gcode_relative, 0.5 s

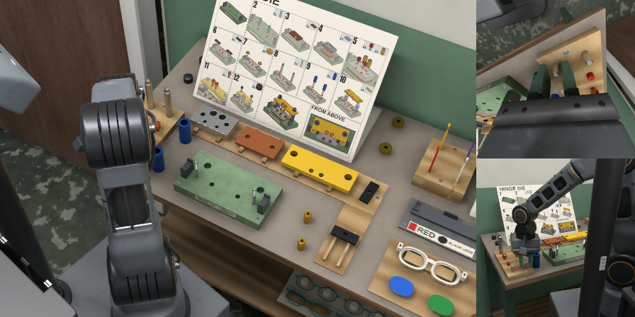R 261 270 51, -1 1 -100, 4 100 1, 23. Base. Camera -248 -487 1152, 47 41 -78, 67 -74 1

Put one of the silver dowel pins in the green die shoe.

G91 G1 X0.1 Y0.3 Z-8.3 A0.0 B0.0 C0.0 S0.0
